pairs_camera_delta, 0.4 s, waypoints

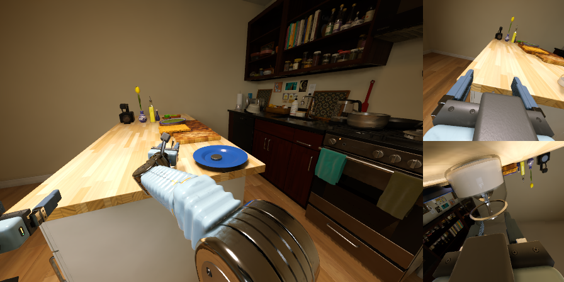R -173 20 595, -3 -36 93, -99 -8 -7, 48. L -429 144 328, -42 -23 88, 91 -13 40, 86. Camera 1189, 0 -95 -32

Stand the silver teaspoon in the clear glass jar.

R: position x=+2 y=+1 z=-29 rotation rx=+0.2 ry=+0.0 rz=+0.1 grip=+40 | L: position x=+0 y=+0 z=+1 rotation rx=+0.1 ry=-0.2 rz=+0.0
